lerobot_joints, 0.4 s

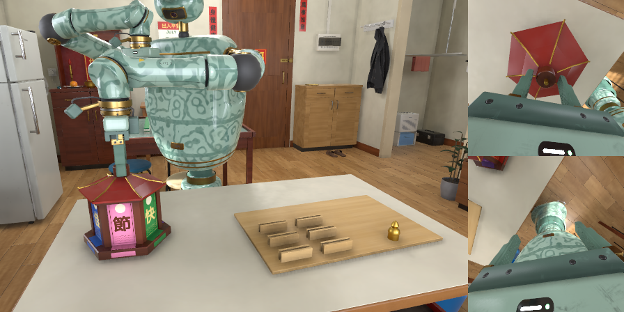R joints 120 15 -78 123 -101 113 -107, 285 -18 336, 0 0 -100, 0 -100 0, 110. L joints 96 28 -87 79 123 -110 40, 569 158 183, 0 -1 -100, -72 -69 0, 50. Torso joints 303. Base. Camera 1059 694 403, -86 -43 -28, -45 89 0
{"right_j1.pos": 119.5, "right_j2.pos": 15.2, "right_j3.pos": -78.4, "right_j4.pos": 122.8, "right_j5.pos": -101.1, "right_j6.pos": 113.5, "right_j7.pos": -106.9, "right_grip.pos": 100, "left_j1.pos": 95.6, "left_j2.pos": 28.2, "left_j3.pos": -87.2, "left_j4.pos": 78.7, "left_j5.pos": 122.8, "left_j6.pos": -109.8, "left_j7.pos": 39.5, "left_grip.pos": 45, "t1.pos": 303.0, "forward.pos": 0.0, "left.pos": 0.0, "turn_left.pos": 0.0}

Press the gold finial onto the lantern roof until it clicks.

{"right_j1.pos": 119.5, "right_j2.pos": 15.1, "right_j3.pos": -78.4, "right_j4.pos": 122.8, "right_j5.pos": -101.1, "right_j6.pos": 113.5, "right_j7.pos": -106.9, "right_grip.pos": 100, "left_j1.pos": 98.0, "left_j2.pos": 29.9, "left_j3.pos": -87.4, "left_j4.pos": 80.3, "left_j5.pos": 126.1, "left_j6.pos": -112.0, "left_j7.pos": 40.7, "left_grip.pos": 45, "t1.pos": 303.0, "forward.pos": 0.0, "left.pos": 0.0, "turn_left.pos": 0.0}
